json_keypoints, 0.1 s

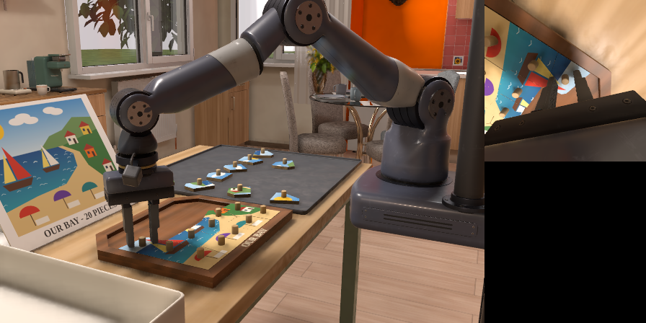R 441 496 36, -1 -1 -100, 64 76 -1, 30. Base. Camera -79 1138 376, 44 -87 -24, -89 -45 0
{"arm": {"points": [442.0, 496.9, 156.0, 425.1, 477.0, 36.2, 457.4, 515.4, 35.8]}, "base": [0.0, 0.0, 0.000]}

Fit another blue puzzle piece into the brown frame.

{"arm": {"points": [442.5, 494.5, 174.0, 425.4, 474.6, 54.3, 458.0, 512.6, 53.8]}, "base": [0.1, -0.2, 0.000]}
